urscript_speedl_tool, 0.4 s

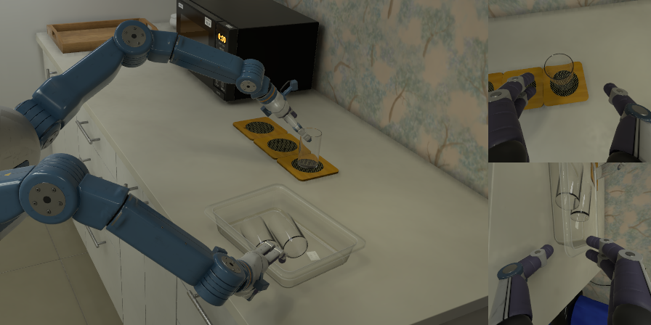R 99 805 1036, 44 48 76, 42 -86 30, 50, tips 0 -34 146, 12 33 147, -12 33 147. L 199 738 1622, 64 72 28, 32 8 -94, 106, tips 0 62 145, 12 -61 146, -12 -61 146. Camera 892, 3 47 88, 100 -6 0

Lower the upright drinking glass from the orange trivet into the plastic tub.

speedl(in_tool([-0.001, 0.000, 0.001, 0.00, 0.00, 0.00]), a=5) # right
rq_move(154) # right
set_thumb([0.000, 0.000, 0.000]) # right
set_index([0.000, 0.000, 0.000]) # right
set_middle([0.000, 0.000, 0.000]) # right
speedl(in_tool([-0.008, -0.048, 0.027, 0.04, 0.04, -0.29]), a=5) # left
rq_move(41) # left
set_thumb([0.000, 0.000, 0.000]) # left
set_index([0.000, 0.000, 0.000]) # left
set_middle([0.000, 0.000, 0.000]) # left
